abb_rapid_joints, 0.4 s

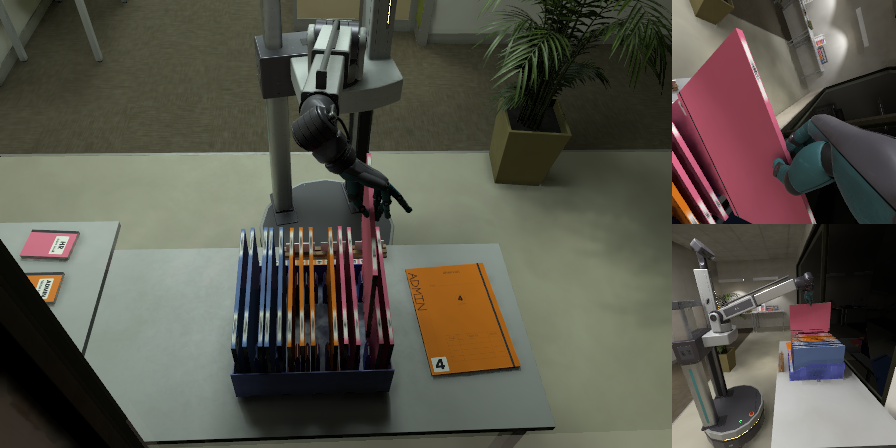R joints 18 108 297 -140 97 70, 817 -120 512, 41 -4 -91, -4 100 -6, 3, tips 20 48 118, 22 68 124, 4 63 123, -16 128 107, -28 76 108. Torso joints 713. Base. Camera 1528 -389 1359, -63 18 -76, 23 97 3
MoveAbsJ [17.5,108.3,296.6,-140.2,97.3,70.4], vmax, fine, tool0;
g_MoveTo 2.9;
Set_thumb [20.3,47.9,118.0];
Set_index [22.0,68.5,123.5];
Set_middle [4.1,63.0,123.4];
Set_ring [-16.0,128.0,106.6];
Set_little [-27.8,75.8,107.5];
Set_torso [712.9];
Set_base [0.0,0.0,0.0];

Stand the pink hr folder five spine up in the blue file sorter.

MoveAbsJ [17.5,108.6,290.8,-140.4,97.6,69.1], vmax, fine, tool0;
g_MoveTo 0.0;
Set_thumb [23.6,76.5,96.3];
Set_index [21.1,50.8,120.0];
Set_middle [4.6,51.3,118.8];
Set_little [-27.8,76.0,107.6];
Set_base [-0.2,0.0,0.0];
